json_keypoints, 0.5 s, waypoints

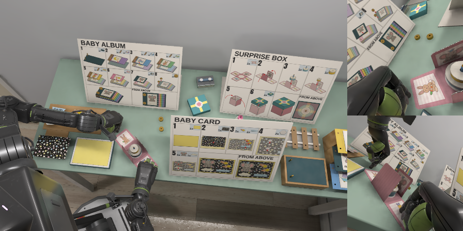R 362 131 11, 26 42 -87, 58 65 49, 0, tips 21 44 80, 18 46 124, 6 44 75, -10 40 66, -22 38 59. L 324 330 12, -9 -9 -99, -90 -43 12, 0, tips 21 -44 80, 18 -45 124, 6 -44 74, -10 -40 66, -23 -38 59. Base. Camera 328 -180 1147, 20 37 -91, 88 -47 0
{"right": {"points": [330.9, 80.7, 115.1, 356.3, 124.8, 5.9, 367.8, 137.9, 15.7], "thumb": [21.5, 44.0, 80.2], "index": [17.6, 46.1, 124.0], "middle": [5.8, 43.9, 74.9], "ring": [-9.9, 40.5, 66.4], "little": [-22.4, 38.3, 59.4]}, "left": {"points": [334.2, 341.4, 131.5, 314.8, 326.0, 13.6, 332.7, 334.6, 11.3], "thumb": [21.0, -44.1, 80.2], "index": [17.6, -45.4, 123.7], "middle": [6.3, -43.6, 74.5], "ring": [-9.7, -40.5, 65.9], "little": [-22.6, -38.3, 59.3]}, "base": [0.0, 0.0, 0.000]}

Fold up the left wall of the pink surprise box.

{"right": {"points": [331.3, 80.5, 110.3, 356.6, 124.7, 1.2, 368.1, 137.8, 11.0], "thumb": [21.8, 44.4, 80.5], "index": [16.3, 51.9, 125.2], "middle": [6.2, 43.8, 75.6], "ring": [-9.9, 40.1, 66.5], "little": [-22.4, 38.3, 59.3]}, "left": {"points": [335.2, 329.8, 129.6, 315.0, 314.3, 11.9, 332.9, 323.0, 9.4], "thumb": [21.5, -44.5, 80.4], "index": [16.5, -50.8, 125.8], "middle": [6.3, -43.6, 74.4], "ring": [-9.7, -40.4, 66.6], "little": [-22.6, -38.3, 59.2]}, "base": [0.3, -0.3, 0.000]}
